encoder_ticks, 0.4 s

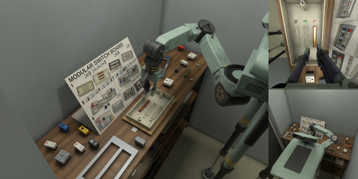R joints 48 107 -72 126 -65 94 -9, 565 119 890, 0 0 -100, 100 0 0, 21. Torso joints 561. Base. Camera 235 741 1566, 41 -60 -69, -82 -57 1
2596,3268,1230,3478,1303,3114,1945,21,561,0,0,2048

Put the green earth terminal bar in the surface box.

2794,3216,1290,3546,1309,3167,1830,22,561,0,0,2048
